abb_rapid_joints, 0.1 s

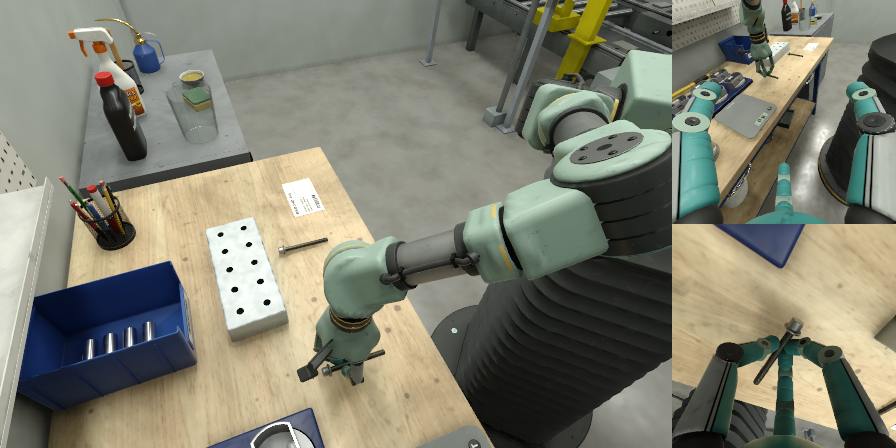R joints 112 -9 129 101 -91 -58 71, 473 -411 43, 3 -4 -100, -71 -71 1, 4, tips 0 -14 146, 6 5 145, -6 5 145. L joints 57 34 -35 96 -90 97 -146, 476 62 234, -19 -92 -35, -94 7 34, 142, tips 0 82 147, 71 -41 147, -71 -41 147. Torso joints 397. Camera 725 -307 672, -62 -29 -73, -42 91 0
T_ROB_R: MoveAbsJ [112.2,-8.7,129.3,101.3,-91.3,-58.3,70.9], vmax, fine, tool0;
T_ROB_R: g_MoveTo 4.1;
T_ROB_R: Set_thumb [0.0,-14.3,146.4];
T_ROB_R: Set_index [6.1,5.4,144.8];
T_ROB_R: Set_middle [-5.6,5.4,145.3];
T_ROB_L: MoveAbsJ [57.4,34.3,-34.5,96.0,-90.3,96.9,-146.0], vmax, fine, tool0;
T_ROB_L: g_MoveTo 142.1;
T_ROB_L: Set_thumb [0.0,82.0,146.6];
T_ROB_L: Set_index [71.1,-41.0,146.5];
T_ROB_L: Set_middle [-71.1,-41.0,146.5];
Set_torso [396.9];

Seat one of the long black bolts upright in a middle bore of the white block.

T_ROB_R: MoveAbsJ [112.8,-9.7,128.9,102.9,-90.2,-56.7,69.7], vmax, fine, tool0;
T_ROB_R: g_MoveTo 0.0;
T_ROB_R: Set_thumb [0.0,-0.6,139.3];
T_ROB_R: Set_index [-5.9,-3.5,136.8];
T_ROB_R: Set_middle [6.8,-5.0,135.8];
